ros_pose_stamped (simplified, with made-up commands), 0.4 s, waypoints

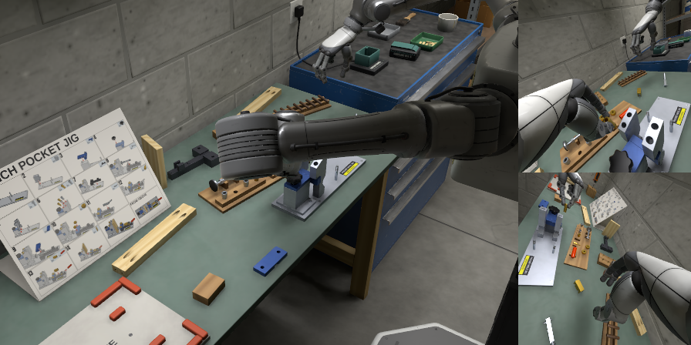R 607 -308 1057, 0 0 -100, 58 82 0, 51, tips 13 17 134, 25 85 136, 7 85 135, -11 44 71. L 542 75 1025, 2 -38 -93, -81 54 -23, 2, tips 17 -38 134, 18 -63 136, 7 -49 68, -11 -47 60. Base. Camera -49 1101 1806, 45 -67 -59, -83 -55 0
right_pose: {position: {x: 0.6071, y: -0.3081, z: 1.0567}, orientation: {x: -0.302, y: -0.953, z: 0.001, w: 0.002}}
right_gripper: {position: 0.0515}
right_thumb: {thumb_x: 0.0131, thumb_y: 0.0170, thumb_z: 0.1339}
right_index: {index_x: 0.0251, index_y: 0.0849, index_z: 0.1358}
right_middle: {middle_x: 0.0067, middle_y: 0.0846, middle_z: 0.1352}
right_ring: {ring_x: -0.0109, ring_y: 0.0436, ring_z: 0.0712}
left_pose: {position: {x: 0.5417, y: 0.0750, z: 1.0250}, orientation: {x: 0.448, y: -0.873, z: 0.175, w: 0.080}}
left_gripper: {position: 0.0018}
left_thumb: {thumb_x: 0.0165, thumb_y: -0.0380, thumb_z: 0.1339}
left_index: {index_x: 0.0184, index_y: -0.0635, index_z: 0.1355}
left_middle: {middle_x: 0.0071, middle_y: -0.0485, middle_z: 0.0676}
left_ring: {ring_x: -0.0107, ring_y: -0.0469, ring_z: 0.0602}
base: {forward: 0.0000, left: 0.0000, turn_left: 0.000}

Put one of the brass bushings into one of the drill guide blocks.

right_pose: {position: {x: 0.6073, y: -0.3088, z: 1.0565}, orientation: {x: -0.302, y: -0.953, z: 0.001, w: 0.002}}
right_gripper: {position: 0.0521}
right_thumb: {thumb_x: 0.0130, thumb_y: 0.0163, thumb_z: 0.1339}
right_index: {index_x: 0.0251, index_y: 0.0848, index_z: 0.1358}
right_middle: {middle_x: 0.0068, middle_y: 0.0849, middle_z: 0.1352}
right_ring: {ring_x: -0.0109, ring_y: 0.0436, ring_z: 0.0713}
left_pose: {position: {x: 0.5281, y: 0.0638, z: 1.0236}, orientation: {x: 0.463, y: -0.861, z: 0.191, w: 0.093}}
left_gripper: {position: 0.0000}
left_thumb: {thumb_x: 0.0205, thumb_y: -0.0650, thumb_z: 0.1229}
left_index: {index_x: 0.0219, index_y: -0.0362, index_z: 0.1233}
left_middle: {middle_x: 0.0071, middle_y: -0.0483, middle_z: 0.0674}
base: {forward: -0.0002, left: 0.0004, turn_left: 0.001}
